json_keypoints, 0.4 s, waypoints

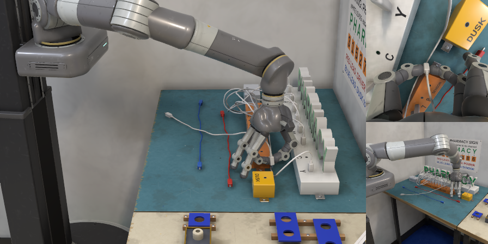R 700 -133 825, 0 -10 -100, -86 -50 5, 8, tips 0 -18 157, 30 95 177, 0 13 160, -30 97 176. Base. Camera 751 -1593 1660, -18 88 -44, 98 19 -3
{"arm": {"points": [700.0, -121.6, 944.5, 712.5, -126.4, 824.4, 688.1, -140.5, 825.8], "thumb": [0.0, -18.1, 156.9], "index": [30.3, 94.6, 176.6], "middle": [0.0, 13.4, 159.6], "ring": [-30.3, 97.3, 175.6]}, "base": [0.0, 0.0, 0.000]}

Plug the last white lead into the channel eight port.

{"arm": {"points": [700.1, -122.8, 1003.7, 705.2, -124.3, 883.4, 688.2, -134.7, 884.5], "thumb": [0.0, -2.3, 147.9], "index": [30.3, 97.1, 175.2], "middle": [0.0, -11.6, 143.5], "ring": [-30.3, 97.4, 175.0]}}
